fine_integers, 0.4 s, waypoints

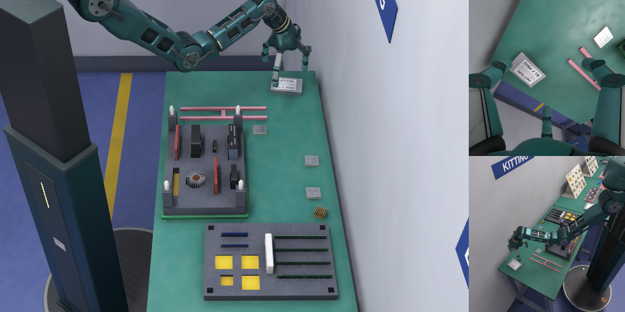R 591 -207 123, -2 -1 -100, -77 64 1, 126, tips 0 -71 153, 62 36 153, -62 36 152. Base. Camera -750 -1079 1351, 55 43 -71, 63 -78 1
59108,-20685,12310,13330,-28257,-2,12607,0,-7126,15302,6158,3556,15289,-6203,3582,15221,0,0,0

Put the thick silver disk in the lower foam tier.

62585,-20384,5168,15931,-27050,68,12583,0,-7140,15299,6195,3553,15284,-6112,3563,15290,51,1,2
